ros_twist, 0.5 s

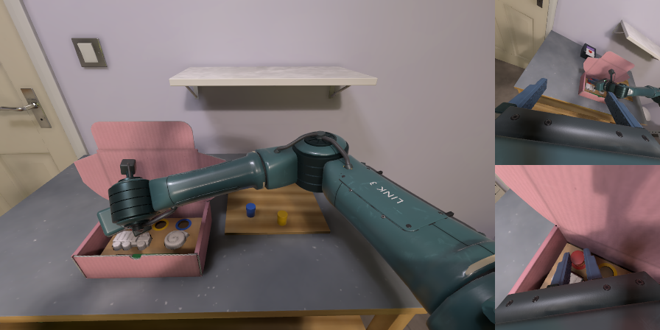R 547 84 53, 67 21 -71, 31 -95 1, 24. L 348 366 339, 75 -40 -53, -32 -92 24, 110. Base. Head -21 31. Camera 113 -32 416, 80 -31 -51, -36 -93 0

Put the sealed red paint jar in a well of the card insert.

right_twist: {linear: {x: 0.000, y: 0.000, z: 0.000}, angular: {x: 0.00, y: 0.00, z: 0.00}}
right_gripper: {position: 0.039}
left_twist: {linear: {x: 0.000, y: 0.000, z: 0.000}, angular: {x: 0.00, y: 0.00, z: 0.00}}
left_gripper: {position: 0.110}
cmd_vel: {linear: {x: 0.000, y: 0.000}, angular: {z: 0.000}}
head: {pan: 0.00, tilt: 0.00}
